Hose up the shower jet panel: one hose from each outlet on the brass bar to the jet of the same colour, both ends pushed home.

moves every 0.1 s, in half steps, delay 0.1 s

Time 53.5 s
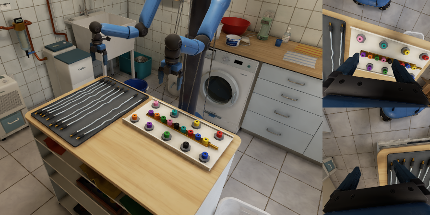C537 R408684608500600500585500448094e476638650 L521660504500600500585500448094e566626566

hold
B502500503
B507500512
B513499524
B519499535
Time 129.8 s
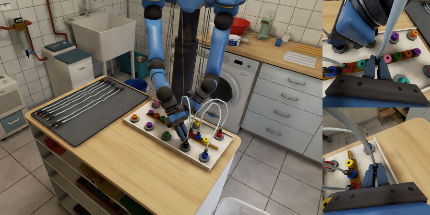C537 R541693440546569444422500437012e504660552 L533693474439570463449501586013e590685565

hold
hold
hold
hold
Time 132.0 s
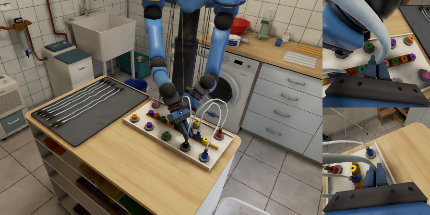C537 R543686438545571445422500437009e506655549 L530686472439570464449500586009e588683560

R498518501502500499500 L498518499502500499500
R498528501504500501500 L498526499503500497500
R499536498507500502500 L499534498505502497500
R499538498 L499536498
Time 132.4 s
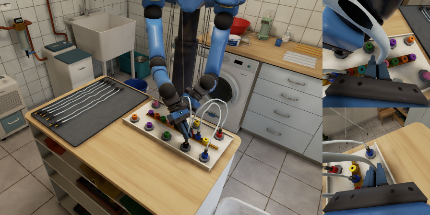C537 R543687438545570445422500437009e506654548 L530687472439570464449500586009e587682560

L501536496508500498500
hold
hold
hold
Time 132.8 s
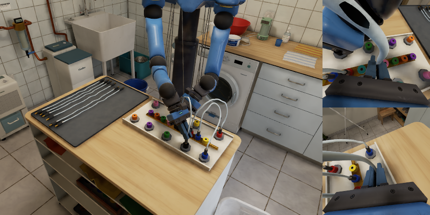C537 R543687438545570445422500437009e506653548 L530687472438570464450500586009e588682560

R500546494509498502500 L498544492509500496500
R502558491511498501500 L497554490511500495500
R498562494513500503500 L500558492511500493500
R499512488502500499500 L499510488502500499500
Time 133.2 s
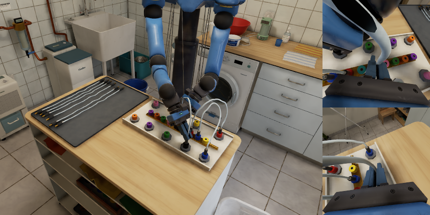C537 R543689437546571446423501436009e506651546 L530689472438570465450499586009e588682560

hold
hold
hold
hold
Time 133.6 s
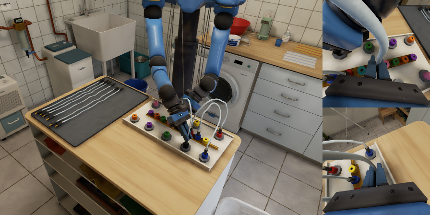C537 R544688437546570446423502436009e506652547 L530688471437570465450498587010e588682560

R498514492501500502512 L500512492501500498511
hold
hold
R499510496 L500510492500498500500
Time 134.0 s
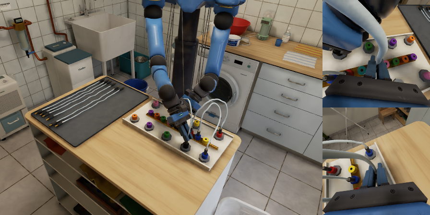C537 R543689436546571446423501436019e506651546 L530688471438570466450498587010e588682559

hold
R490496509 L514502507
R475488525 L533492516
R465480540 L548484525
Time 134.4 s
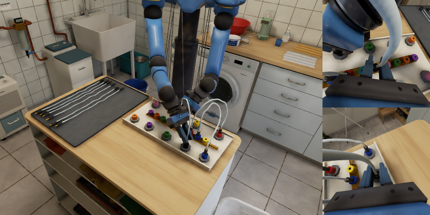C537 R543690436546571446423502436021e505653547 L530689471437570465450498586021e588682560

R460472545 L556476531
R460478537497496505500 L535478530499504498500
R459490517493490512500 L505490526501508498500
R439500505488482526500 L477500531501516498500
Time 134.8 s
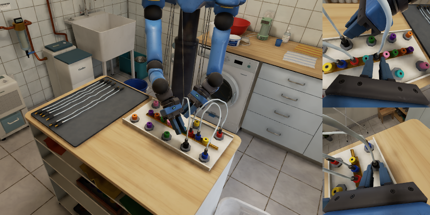C537 R535685445545571446424499436021e501662554 L540685477438570465450499587020e592685564

R406506506481472540500 L462502545501524498500
R387506511478464549500 L456502555501526498500
R380506515479462553500 L455502557499528496500
R379508519481462553500 L454506555499528498500
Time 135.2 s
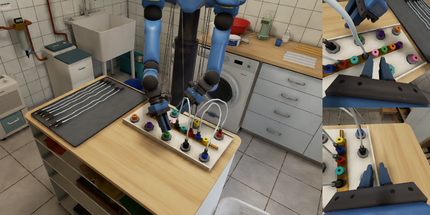C537 R516686447536575444442471424021e495665556 L533685486435572476464499593020e590685565

R379512521484464552500 L457510548501524498500
R379516521488468551500 L458512538501522498500
R380520523492470548500 L456516530502520499500
R378522525496470547500 L454520522504518499500
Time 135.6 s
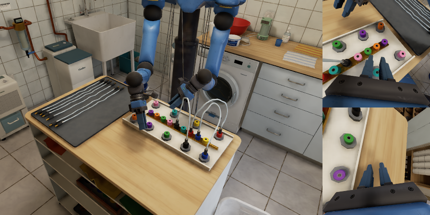C537 R492687450522579442477447419021e487668560 L524686496433573487481499598020e587685567

R379522527497472546500 L453522516504514499523
R381520527497476544500 L450518513502512501500
R381514527498476542500 L448514514501514502500
R381506527500476541500 L448508515500514500500
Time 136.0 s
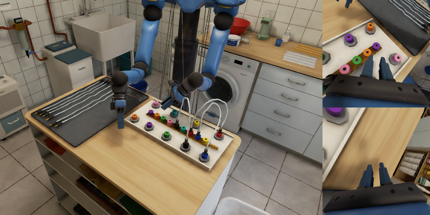C537 R461693457504582442519443420021e479670564 L512691501432573499495497600020e583684566

R381502527499478544500 L449504519500514500500
R379494529501480543500 L447498520501514502500
R380488531503480543500 L448492522499516502500
R380482533503480543500 L448486524499516502500
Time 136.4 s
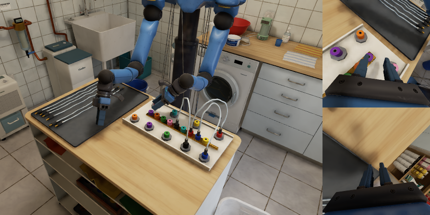C537 R434693463488580442549454426021e471671567 L500692505432573507506496600043e578682564

R383478534503482543500 L447484526499516502500
R383478536505484542500 L447484526497516503500
R381482537507486542500 L449490528499516502500
R391492532508486537500 L453500527499516502500
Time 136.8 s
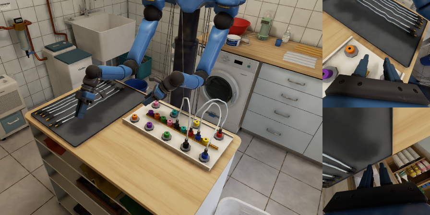C537 R407689471471575441571476434021e463670570 L488689510432572514519498598043e571678562

R405508525510488532500 L460514523499512502500
R433518511508494523500 L475522517499508502500
R465522501503498512500 L490524509
R487516497 L499518504
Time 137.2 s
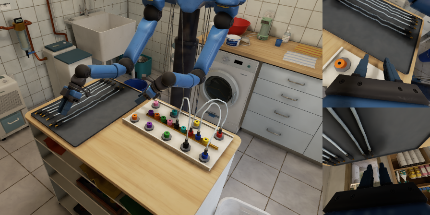C537 R386690476459571443580498440021e457668572 L480692515433571520528500596043e567677562

L502506499500500500500
hold
L500498500
hold
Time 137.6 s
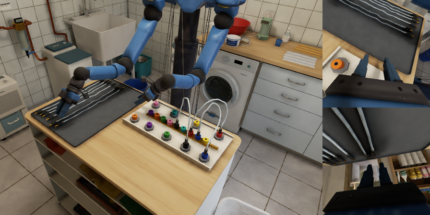C537 R384692475457570443580500440021e457668572 L479694515433571520529500596043e567677562

R499514498
R497534495
R494544493
R494546493500498500500
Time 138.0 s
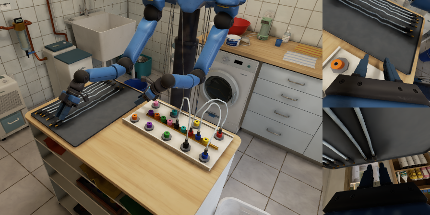C537 R384697475457570443580500440021e457668572 L479694516433571520529500596043e567677562

R497538497
R500522500
R501510502
hold
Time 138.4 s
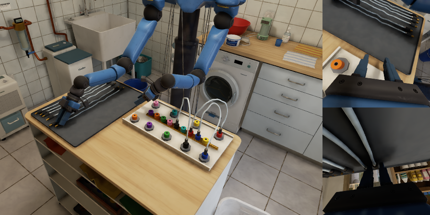C537 R383704474458570443581500441021e456667571 L479694515433571520529500596043e567677562

hold
R500498500500500500479
hold
hold
hold
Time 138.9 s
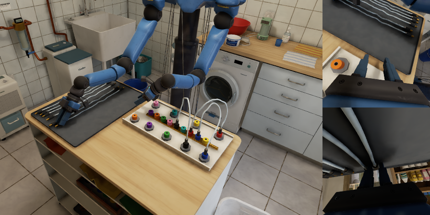C537 R383705474458570443581500441019e456667572 L479694515433571520529500596043e567677562

hold
hold
R502484501500502500500
R505464503498504499500
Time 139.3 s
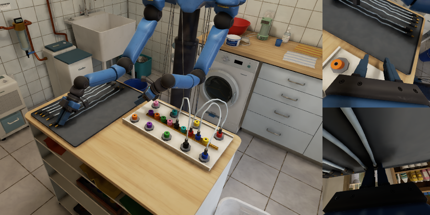C537 R383704474458570443580500441013e456667571 L479694515433571520529500596043e567677562

R512434505491508490500
R520408507483514484500 L501500502
R529396507475520474500 L501502502
R539394506466526463500
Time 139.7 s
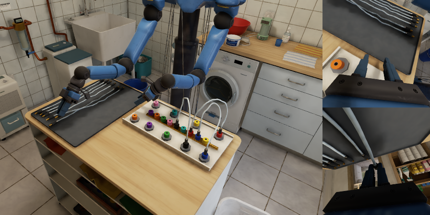C537 R386691475459569441576490436013e457668572 L479694515433571520529500596043e567677562

R547394506460530457500 L500502500
R555398506456532449500 L500504500
R560404507456532443500 L500504500
R563408511457530439500 L500504500
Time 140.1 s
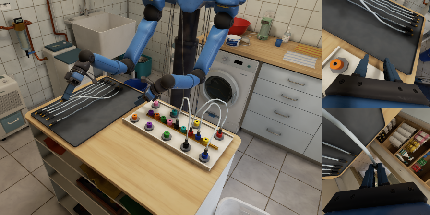C537 R398665477466561428545444431013e458670574 L479695516433571520529500596043e567677562

R566414514457528437500 L500504500
R568418515458526434500 L501504502
R570422517462522431500 L501502502
R571424521465520428500 L500502500
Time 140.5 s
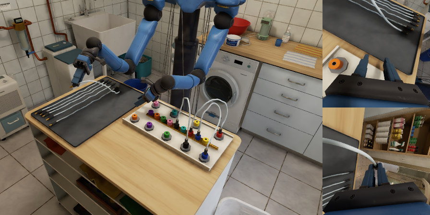C537 R410649480476551418503415447013e460673576 L479696516433571520529500596043e567677563

R572430525469516427500 L500504500
R572436525472512431500 L500504500
R562446523478510440500 L500504500
R551458520483506451500
